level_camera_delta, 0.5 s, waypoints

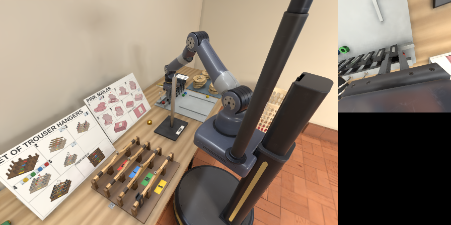R 23 697 1126, -1 100 1, -49 0 -87, 23. Base. Camera 776, 2 60 80, 100 -4 0

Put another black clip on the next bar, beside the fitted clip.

R484444485500500500477
